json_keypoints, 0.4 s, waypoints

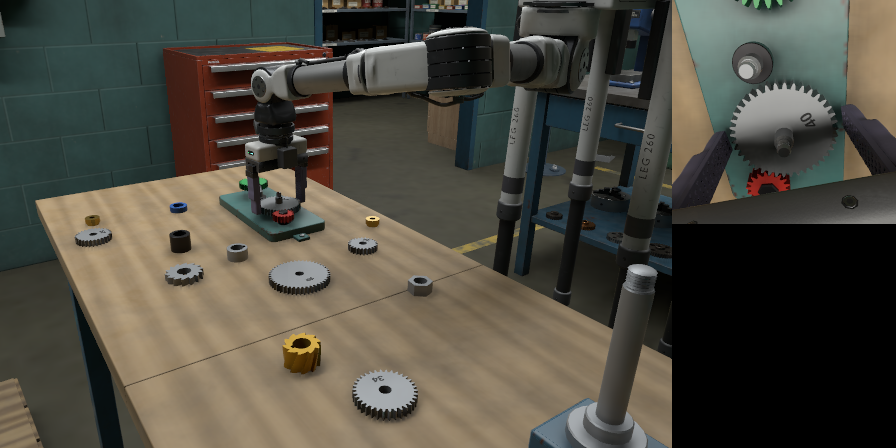R 702 -236 41, 0 0 -100, -99 -12 0, 94. Base. Camera 1177 698 416, -51 -78 -38, -84 55 0
{"arm": {"points": [702.0, -236.1, 160.6, 758.1, -228.6, 40.5, 645.3, -242.6, 40.7]}, "base": [0.0, 0.0, 0.000]}

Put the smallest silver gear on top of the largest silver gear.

{"arm": {"points": [699.3, -227.5, 196.0, 742.6, -221.5, 76.0, 655.7, -232.3, 76.0]}}
